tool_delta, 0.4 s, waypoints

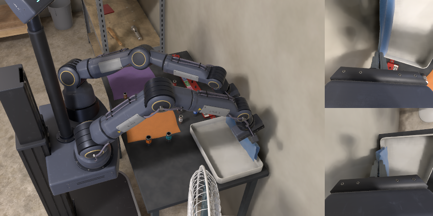R 362 1068 895, 40 91 13, -86 42 -29, 2. L 299 1070 1077, 40 91 14, -86 42 -29, 2. Base. Camera 1225, 0 70 71, 100 0 0

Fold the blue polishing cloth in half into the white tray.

R500500500500500500498 L500500500500500500498 B500500500
